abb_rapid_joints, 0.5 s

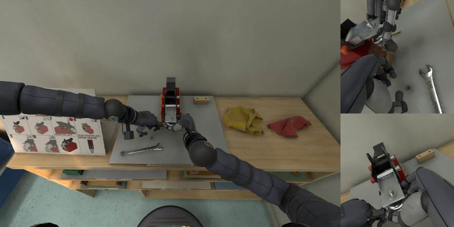R joints 23 28 -59 129 -16 -74 124, 476 -4 141, 46 71 -53, 83 -55 -1, 24, tips 15 19 124, 14 71 125, 6 45 63, -10 43 56, -22 42 51. L joints 98 42 -126 113 72 -23 17, 466 88 68, 0 0 -100, -45 89 0, 16, tips 17 -25 106, 18 -68 108, 6 -44 74, -10 -40 66, -21 -39 60. Torso joints 741. Base. Head 0 50. Camera 128 0 608, 64 0 -77, 0 -100 0
T_ROB_R: MoveAbsJ [22.6,28.1,-58.6,129.3,-15.7,-73.6,124.1], vmax, fine, tool0;
T_ROB_R: g_MoveTo 23.7;
T_ROB_R: Set_thumb [15.0,19.3,124.1];
T_ROB_R: Set_index [14.2,71.3,125.1];
T_ROB_R: Set_middle [6.2,44.7,63.0];
T_ROB_R: Set_ring [-9.9,43.2,56.1];
T_ROB_R: Set_little [-21.9,42.0,50.6];
T_ROB_L: MoveAbsJ [97.8,41.7,-126.2,112.5,71.6,-22.9,16.6], vmax, fine, tool0;
T_ROB_L: g_MoveTo 15.8;
T_ROB_L: Set_thumb [17.0,-25.3,106.2];
T_ROB_L: Set_index [17.6,-68.5,107.6];
T_ROB_L: Set_middle [5.8,-43.8,74.0];
T_ROB_L: Set_ring [-9.9,-40.2,65.8];
T_ROB_L: Set_little [-21.1,-38.9,59.7];
Set_torso [740.7];
Set_base [0.0,0.0,0.0];
Set_head [0.0,50.0];

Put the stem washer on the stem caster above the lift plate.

T_ROB_R: MoveAbsJ [22.6,28.1,-58.6,129.4,-15.8,-73.7,124.0], vmax, fine, tool0;
T_ROB_R: g_MoveTo 8.7;
T_ROB_R: Set_thumb [15.0,37.3,120.0];
T_ROB_R: Set_index [17.7,52.6,120.6];
T_ROB_R: Set_middle [6.2,44.8,63.0];
T_ROB_R: Set_ring [-10.0,43.4,56.0];
T_ROB_R: Set_little [-21.6,42.0,50.5];
T_ROB_L: MoveAbsJ [93.4,42.0,-124.3,111.9,64.6,-23.5,21.8], vmax, fine, tool0;
T_ROB_L: g_MoveTo 10.8;
T_ROB_L: Set_thumb [17.0,-29.3,105.2];
T_ROB_L: Set_index [17.6,-64.5,106.6];
T_ROB_L: Set_middle [5.8,-43.8,71.0];
T_ROB_L: Set_ring [-9.9,-40.2,63.8];
T_ROB_L: Set_little [-21.1,-38.9,57.7];
Set_head [-0.2,50.0];
